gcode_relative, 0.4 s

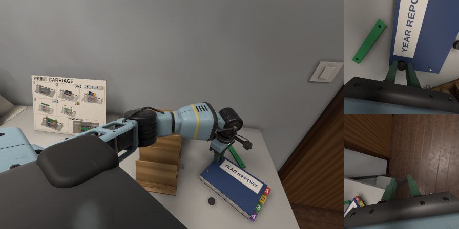R 416 -313 96, 49 -7 -87, -62 -73 -29, 30. L 574 168 50, -1 -1 -100, -99 15 1, 24. Base. Head 40 38. Camera 122 55 619, 60 50 -62, 64 -77 0

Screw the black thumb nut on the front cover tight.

T2 G91 G1 X-0.2 Y0.0 Z-0.1 A0.2 B-0.5 C-44.4 S0.2
